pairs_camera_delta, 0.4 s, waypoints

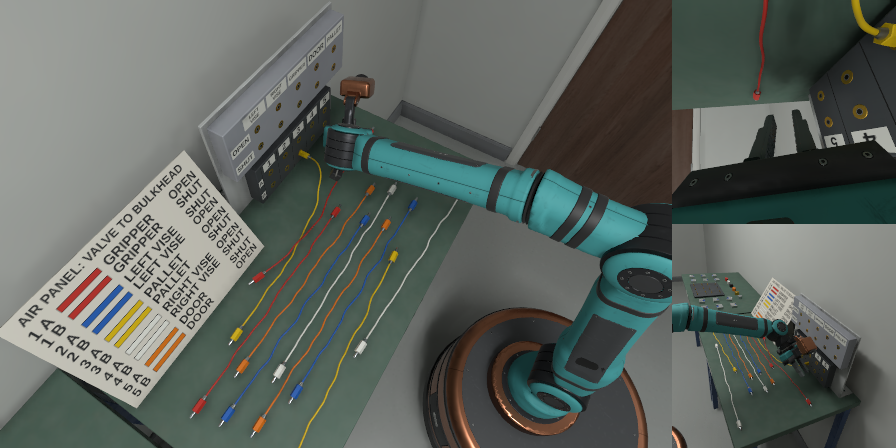R 33 -237 1058, 5 -35 93, -100 -10 2, 23. Camera 897, 2 -49 -87

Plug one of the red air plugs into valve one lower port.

position x=+47 y=-32 z=+45 rotation rx=-0.3 ry=+15.6 rz=+25.6
